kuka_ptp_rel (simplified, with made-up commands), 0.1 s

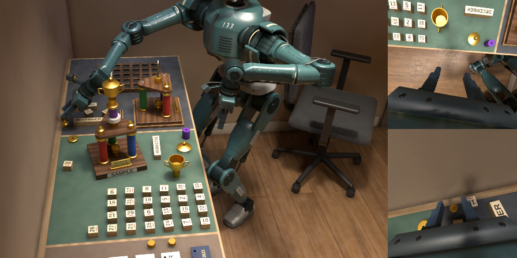R joints 80 13 -98 45 -136 62 82, 731 -217 70, 60 -38 -71, -53 -85 0, 42. L joints 132 77 -124 118 -79 84 -2, 391 337 206, 11 -9 -99, -65 -76 -1, 54. Torso joints 332. Base. Camera 1368 1315 1202, -52 -60 -60, -77 63 4

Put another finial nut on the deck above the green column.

; hold
